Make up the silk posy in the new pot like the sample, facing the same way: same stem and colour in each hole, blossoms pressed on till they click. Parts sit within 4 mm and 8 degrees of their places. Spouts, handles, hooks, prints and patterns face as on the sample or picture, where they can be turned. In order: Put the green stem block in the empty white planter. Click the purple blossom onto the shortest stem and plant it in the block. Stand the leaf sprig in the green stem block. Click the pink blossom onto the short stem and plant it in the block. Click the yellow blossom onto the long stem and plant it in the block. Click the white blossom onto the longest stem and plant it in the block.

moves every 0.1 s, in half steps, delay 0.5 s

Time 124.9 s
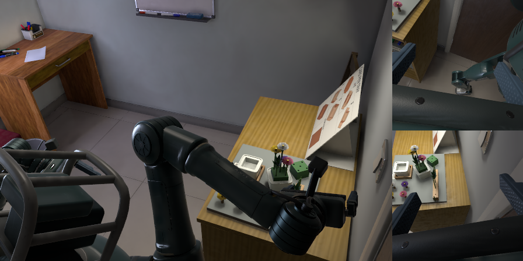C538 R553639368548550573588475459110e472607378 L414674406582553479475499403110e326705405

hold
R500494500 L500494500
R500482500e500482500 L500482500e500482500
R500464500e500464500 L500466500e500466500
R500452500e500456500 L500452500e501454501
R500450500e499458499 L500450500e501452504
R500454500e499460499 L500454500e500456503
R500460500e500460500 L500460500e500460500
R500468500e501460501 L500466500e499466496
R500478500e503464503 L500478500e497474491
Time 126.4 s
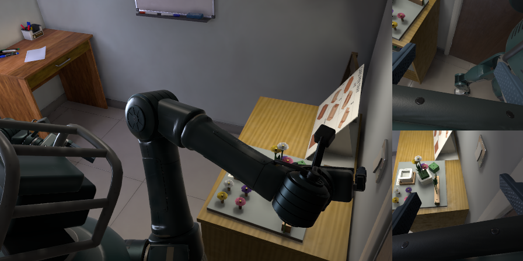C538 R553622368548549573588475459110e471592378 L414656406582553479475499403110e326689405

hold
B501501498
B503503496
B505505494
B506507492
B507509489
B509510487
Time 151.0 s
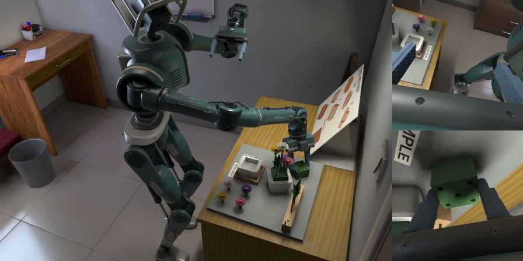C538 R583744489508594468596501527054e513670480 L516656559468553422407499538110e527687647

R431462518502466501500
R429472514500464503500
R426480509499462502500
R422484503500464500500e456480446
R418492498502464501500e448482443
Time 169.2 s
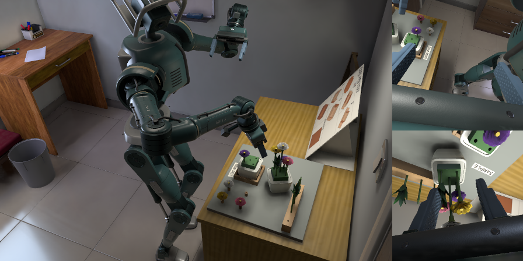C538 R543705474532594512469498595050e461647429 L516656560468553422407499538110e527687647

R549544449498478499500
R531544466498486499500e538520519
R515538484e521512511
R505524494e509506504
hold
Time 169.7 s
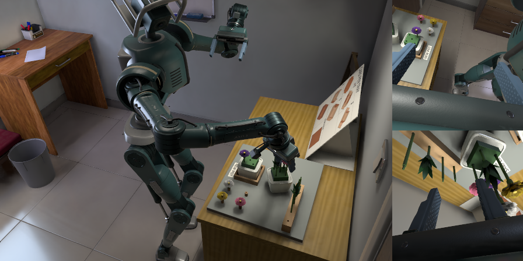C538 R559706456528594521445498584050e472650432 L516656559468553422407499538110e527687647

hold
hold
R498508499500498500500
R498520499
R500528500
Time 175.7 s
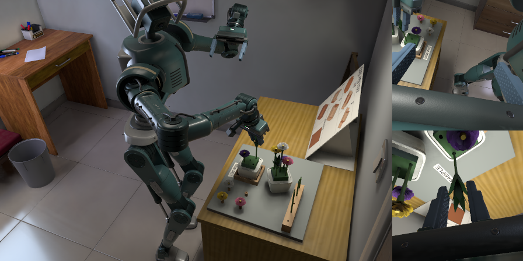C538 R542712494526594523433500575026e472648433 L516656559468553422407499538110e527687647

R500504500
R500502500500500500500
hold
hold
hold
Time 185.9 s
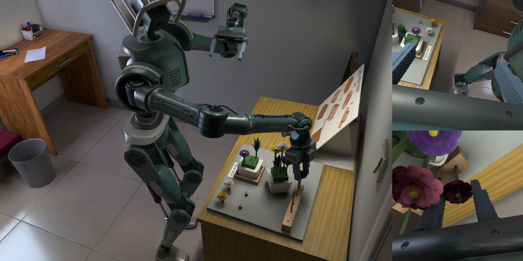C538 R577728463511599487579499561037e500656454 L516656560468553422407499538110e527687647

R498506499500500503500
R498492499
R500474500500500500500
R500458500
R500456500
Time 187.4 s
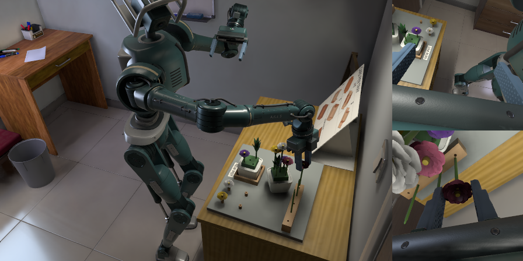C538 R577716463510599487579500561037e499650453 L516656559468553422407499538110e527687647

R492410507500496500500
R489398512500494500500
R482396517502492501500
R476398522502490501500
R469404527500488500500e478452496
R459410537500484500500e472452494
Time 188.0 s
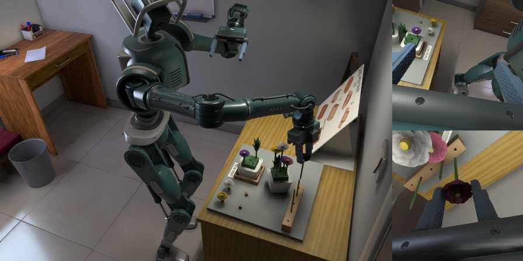C538 R576705463511599487578500562037e498645453 L516656559468553422407499538110e527687647

R449418544500480500500
R437438553500478500500
R427458560500476500500
R423486562500474503500
R423514562500474503500e470498477
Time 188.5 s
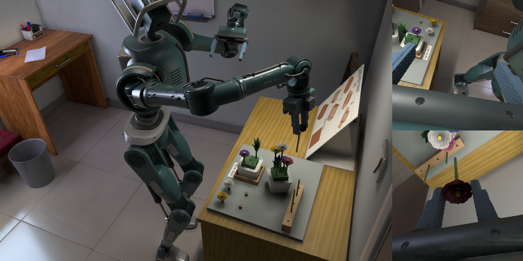C538 R570677470513599489572499570037e493632452 L516656559468553422407499538110e527687647

R428546558502476501500e475508476
R437566550502478501500e483522477
R450578540502482501500e491526483
R463584529502486501500
R473580519500490500500
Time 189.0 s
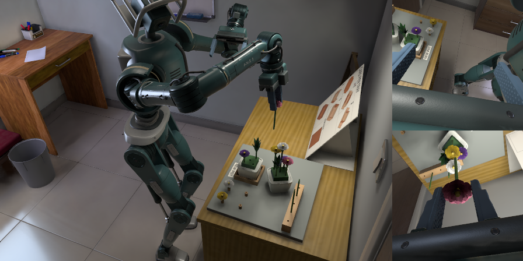C538 R551665485515598491554499584037e484626447 L516656560468553422407499538110e527687647

R482576514500494500500
R487580510502496501500
R490580507
R495566504501498498500e505522496
R498550503
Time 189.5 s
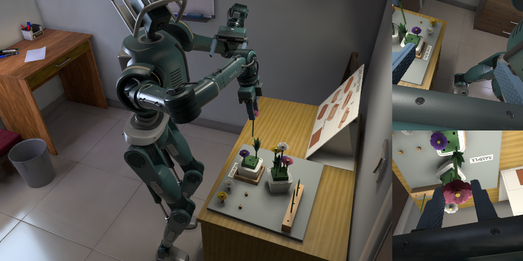C538 R537682495517598494539499592037e480631442 L516656560468553422407499538110e527687647

R499526502
hold
hold
hold
hold
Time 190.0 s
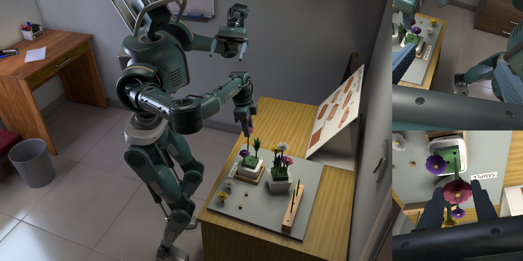C538 R534703498517598494536499593037e482639440 L516656559468553422407499538110e527687647

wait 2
R501504498499500502509
R501510498
R500514500
R500516500500500500509
R500522500
R500526500
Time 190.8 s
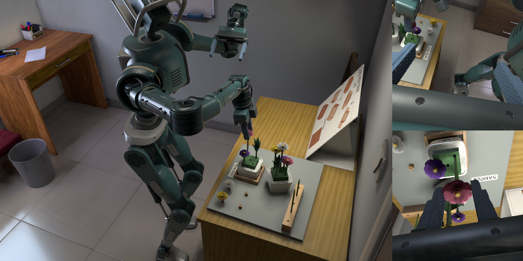C538 R533706498517598495536499593037e482640440 L516656559468553422407499538110e527687647

R500528500
R498526499
R500520500
R500512500
R500508500
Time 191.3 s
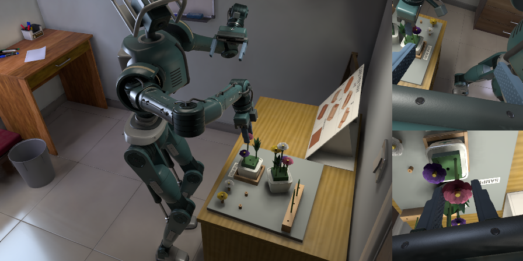C538 R534711498516598494536500593038e483642440 L516656559468553422407499538110e527687647

hold
hold
hold
R500500500500500500513
hold
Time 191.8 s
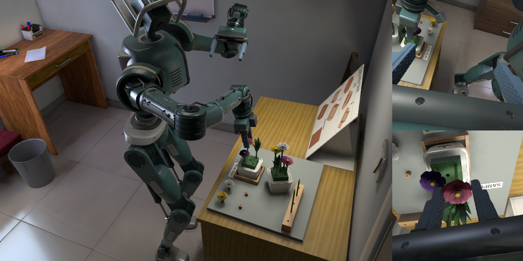C538 R534716498516598494536500593038e484645440 L516656559468553422407499538110e527687647

hold
hold
hold
hold
R498486499
R498472499
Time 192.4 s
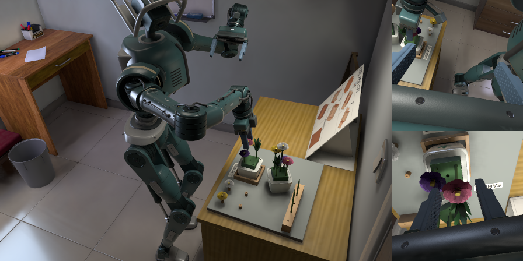C538 R534716498516598494536500593048e484645440 L516656559468553422407499538110e527687647

R498464496e491478498
R491464488498502499500
R475474466497504498500
R458490446498504496500
R449510428498506496500
R444526419496508495500
R444538419496508495500
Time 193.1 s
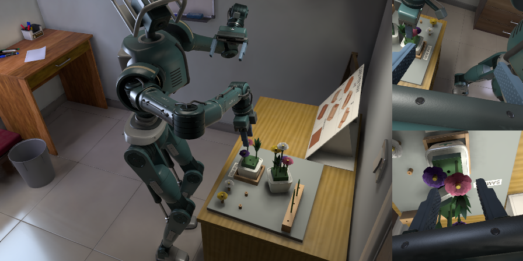C538 R533711497516598494536500593051e483642440 L516656559468553422407499538110e527687647

R445546420499508494500
R448556423498506496500
R453562429496506495500
R461572440496506495500
R468576453497506498500
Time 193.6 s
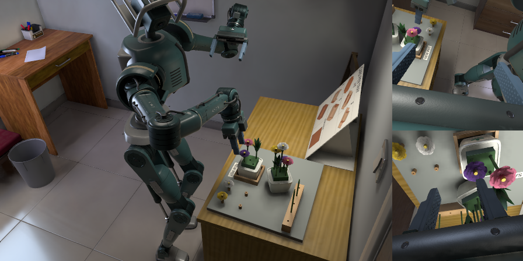C538 R522711482520598491541500591051e464645430 L516656559468553422407499538110e527687647

R480564470
R491548486
R498526496
hold
hold
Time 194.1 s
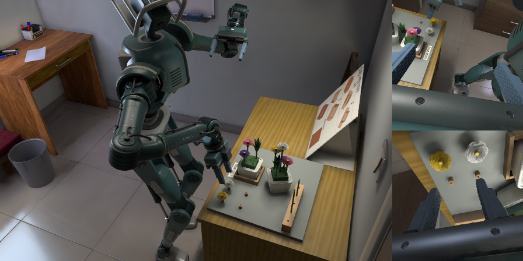C538 R509727462524596487547500588051e437656425 L516656559468553422407499538110e527687647

hold
hold
R502508501501500498500
R502518501
R502524501501500498500
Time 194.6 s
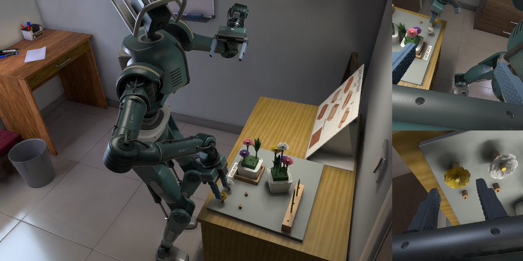C538 R506738457524596486548501588051e435657426 L516656559468553422407499538110e527687647

R500526500501500498497
R500522500
R500518500500500500497
R500512500
R500506500500500500497
R500502500
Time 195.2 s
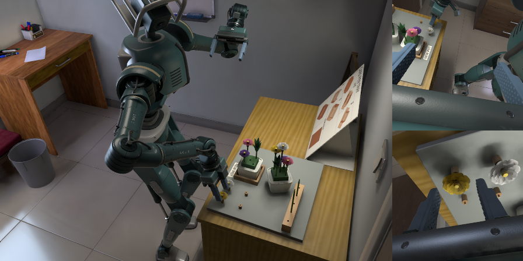C538 R506742457525596486548500588051e437658426 L516656559468553422407499538110e527687647

R500502500500500500497
hold
R498500499500500500497
hold
R500500500500500500497
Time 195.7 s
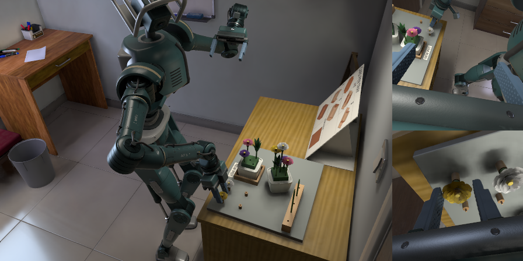C538 R506745457526596487548499588042e438659425 L516656559468553422407499538110e527687647

hold
R500500500500500500497
R500496500
R501480498500500500497
R507460498500498500500
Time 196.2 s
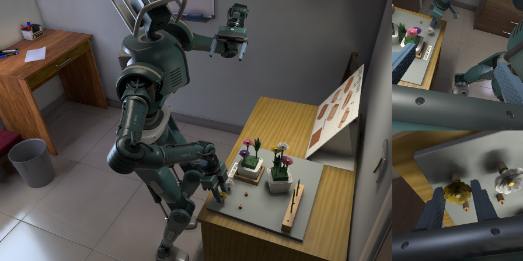C538 R506746457526596487548499588036e438659425 L516656559468553422407499538110e527687647

R526446495500490500497
R553438490499482502500
R577440485500474500497
R591448486500470500500
R598454487500470500497e566480505
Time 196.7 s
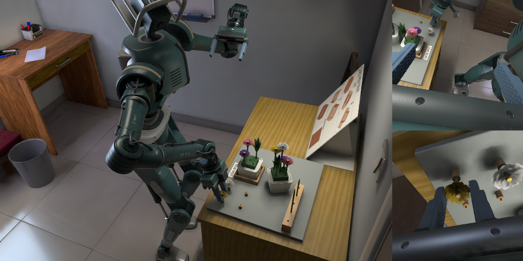C538 R506743457526596487548499588032e437658425 L516656559468553422407499538110e527687647

R601458489500468500500e572478507
R603462491498466499500e576480513
R602468495498468499497e581480519
R604470496500468500500
R606472500500466500500
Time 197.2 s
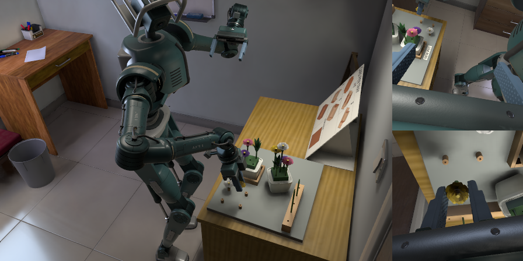C538 R525727454528596493528499596029e443655425 L516656559468553422407499538110e527687647

R600480504500466500500
R594486506500466497500
R571500506500474497500
R542512504498484499500
R519510502498492499500
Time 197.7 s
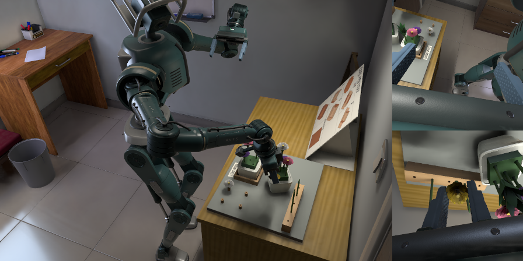C538 R551718453529596502500498600027e465650430 L516656559468553422407499538110e527687647

hold
hold
R498500499500500500497
hold
hold
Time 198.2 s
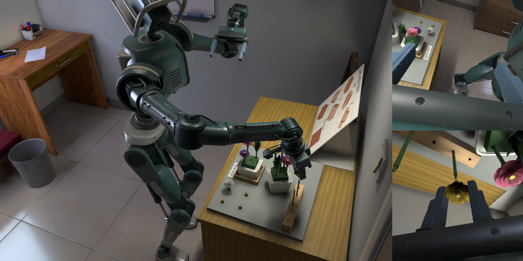C538 R572717455528596510473498596030e483652439 L516656559468553422407499538110e527687647

R500500500500500500497
hold
hold
R500500500500500500507
hold
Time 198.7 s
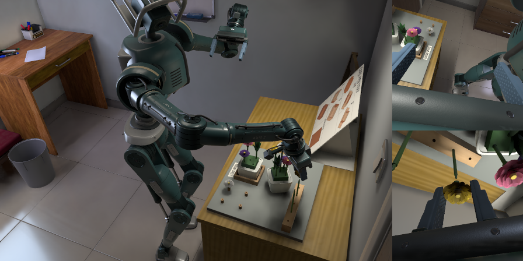C538 R573717455528595510473498596035e484652439 L516656559468553422407499538110e527687647

hold
R500506500500500500490
R500512500501502498500e500498500
R500516500
R500516500498500499500
R500518500
R500520500499500502500
R497524498500500503500
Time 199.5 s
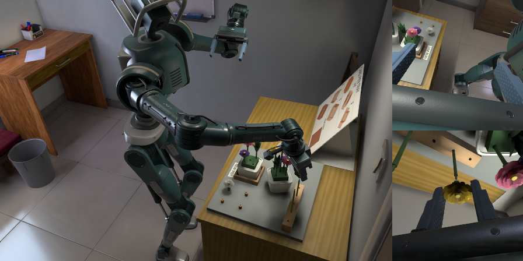C538 R573717455528595510473498596037e484652439 L516656560468553422407499538110e527687647

R494530498499500504500
R492540494498500506500
R492550494497500508500
R490552493498500509500
R490550493
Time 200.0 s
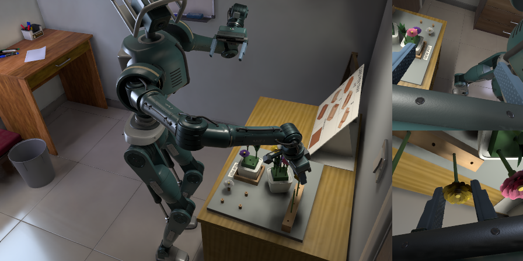C538 R573721455529595509474499596037e484653440 L516656560468553422407499538110e527687647

R492538494500500507500
R495524496499500504500
R500508497500500503500
R501492498500500500500
R501476498
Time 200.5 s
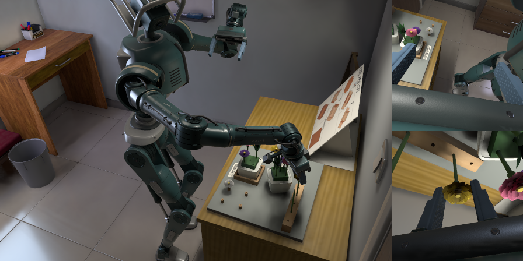C538 R573721455529595509473499596037e485654440 L515656560468553422407500538110e527687647

R500458500e494476498
R500454500
R500460500
R501472498
R500480500
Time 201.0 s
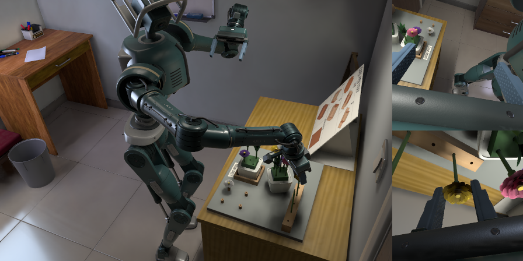C538 R573721455529595510473498596037e484654439 L516656559468553422407499538110e527687647

R500490500
hold
hold
hold
R487488500500498500500
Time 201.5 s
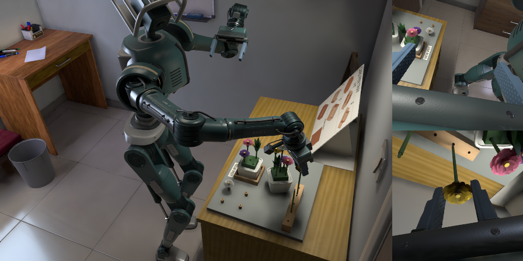C538 R573710455529595509473499596037e483649439 L516656559468553422407499538110e527687647

R468474503500494500500
R442466511502488501500
R420468522502482501500
R412470536502478501500e430486469
R411472550502476501500
R419478566502474501500
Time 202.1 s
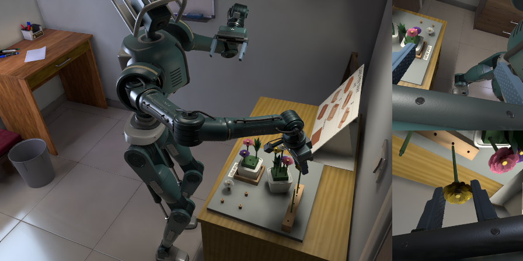C538 R572709455529595510473499596037e482648438 L516656559468553422407499538110e527687647

R432482579502476501500
R445490589500478503500
R459496590499478502500
R477508570500484500500
R489518544502490501500e514492505
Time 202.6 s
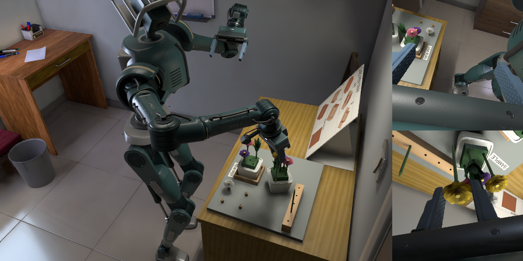C538 R551700462527595515457498590037e465645430 L516656559468553422407499538110e527687647

R497512520e508492503
R500502507e504502501
Re498500499
hold
hold
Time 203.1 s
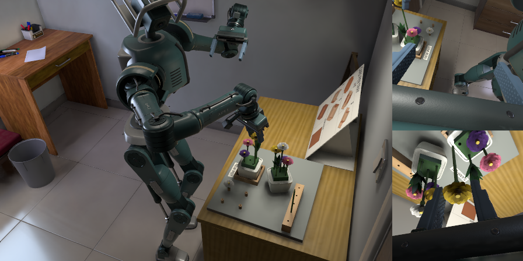C538 R538698484523595519440499580037e464645430 L516656560468553422407499538110e527687647

hold
hold
R501506498498500499509
R503512500
R502514501
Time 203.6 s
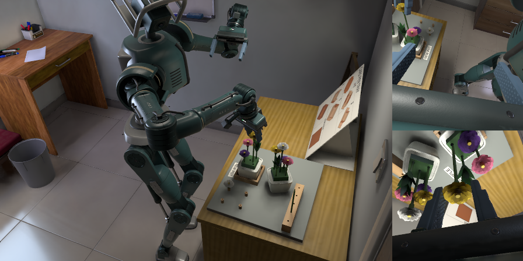C538 R537699487522595520438498579037e465644431 L516656559468553422407499538110e527687647

R500516500500500500509
R500520500
R500524500
R500528500
R500526500
R500520500
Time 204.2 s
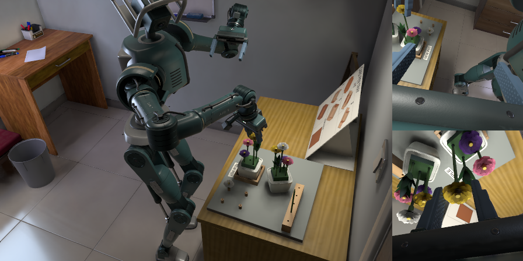C538 R538701487523595520438499579037e466645431 L516656559468553422407499538110e527687647

R500514500
R500506500
R500502500
hold
hold
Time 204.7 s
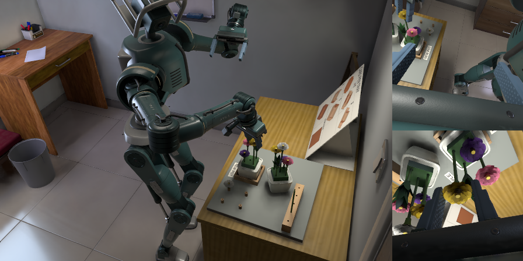C538 R538707487523595519438499579037e466647431 L516656559468553422407499538110e527687647

R500500500500500500513
hold
hold
hold
hold
hold
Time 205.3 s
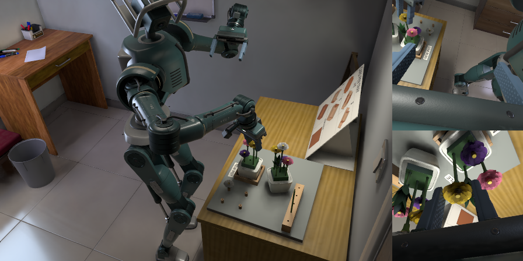C538 R538710487523595519438499579037e466648431 L516656559468553422407499538110e527687647

R500488500
R500476500
R498468499500502500500
R494468495499504502500
R483480489499512502500
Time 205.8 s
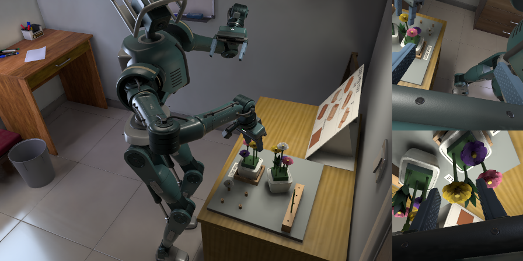C538 R538710487523595519438499579050e466648431 L516656559468553422407499538110e527687647

R469498481498520503500
R455520473496528505500
R449536468498532506500
R446550469498534506500
R446560469498534506500
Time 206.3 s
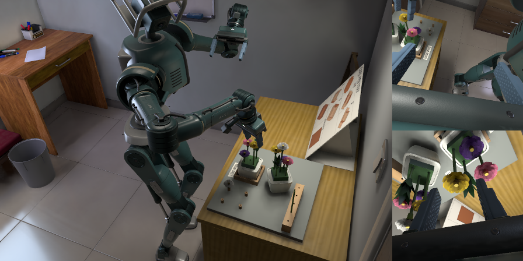C538 R537704486523596519440499580050e465646430 L516656560468553422407499538110e527687647

R449572471498532506500e459520491
R454580475498528506500e469518494
R463584482498522503500e485522496
R473582487499516502500e496520499
R485566493500510503500
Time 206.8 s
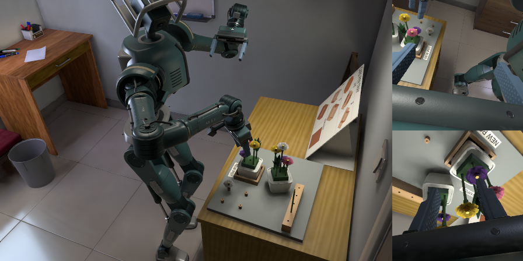C538 R525710479522597510462499593050e454649427 L516656559468553422407499538110e527687647

R494546498
R498522499500500500500
R498506499
hold
hold
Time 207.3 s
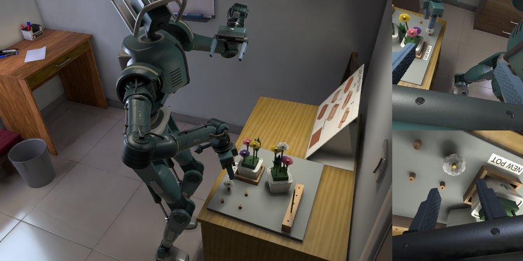C538 R514732473520598503486500599050e448655426 L516656559468553422407499538110e527687647

R502508501
R502516501
R502522501
R500526500500500500497
R500524500
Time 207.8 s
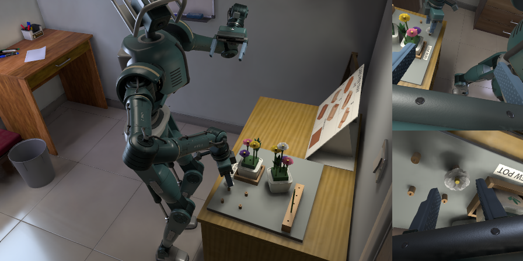C538 R513738472520598503488499599050e449657426 L516656559468553422407499538110e527687647

R500518500500500500497
R500512500
R501506498500500500497
hold
R500500500500500500497
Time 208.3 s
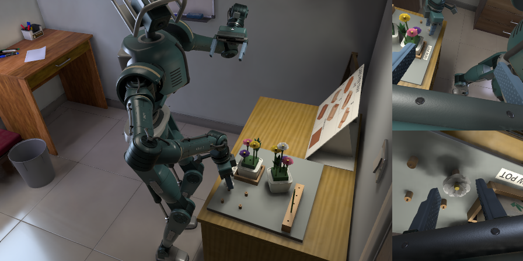C538 R513743472520598503488500599047e451658426 L516656559468553422407499538110e527687647

hold
R500500500500500500497
hold
hold
R500500500500500500497
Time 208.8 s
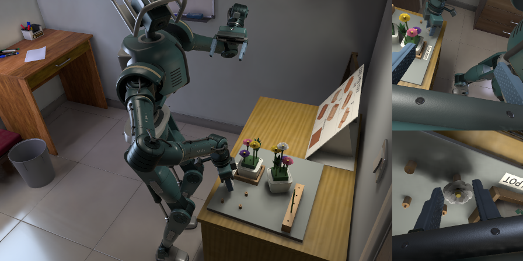C538 R513746472520598503488500599041e452659426 L516656559468553422407499538110e527687647

hold
R500496500500500500497
R500480500
R502462497500500500497
R518442486500506500500
R537428475500512500497
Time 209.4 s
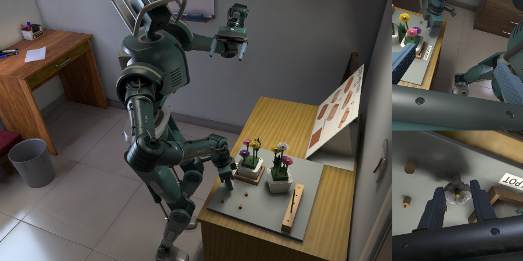C538 R513746472520598503488500599035e452659426 L516656559468553422407499538110e527687647

R554428463500518500500
R566436453500520500497e524474505
R573444447500520500500
R576448447500522500500
R577452445500522500497
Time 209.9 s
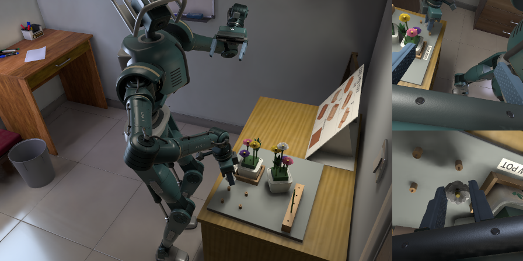C538 R516735470520598502491499600031e449657426 L516656559468553422407499538110e527687647

R580456445498522499500
R581460444498524499500
R579464442500524500500e559480522
R579468442500522500497
R574476449498520499500
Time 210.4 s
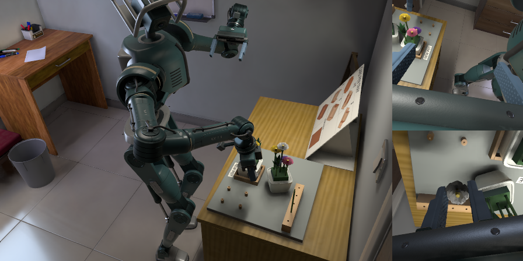C538 R535719457520598499510498599028e456651427 L516656559468553422407499538110e527687647

R555494461498516499500
R535506474498510499500
R515508487500506500500
R504504495
R500502500498500499497
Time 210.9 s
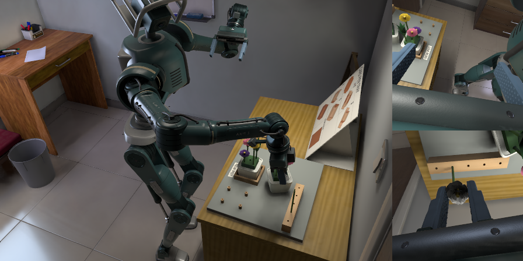C538 R557709442519598496531498595027e471647433 L516656559468553422407499538110e527687647

R500500500
R498500499500500500497
hold
hold
R500500500500500500497
